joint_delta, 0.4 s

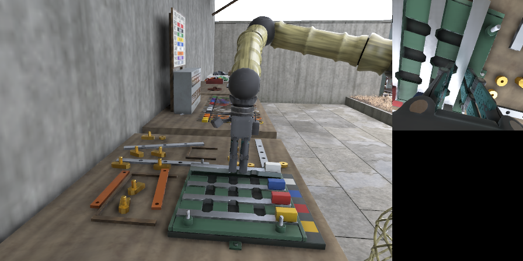R joints 107 37 63 112 95 69 86, 684 -97 61, 3 -1 -100, -25 -97 0, 26. Torso joints 647. Base. Camera 907 664 373, -13 -96 -26, -99 13 1

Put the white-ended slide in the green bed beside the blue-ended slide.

R496499497499496496501474 B500500500
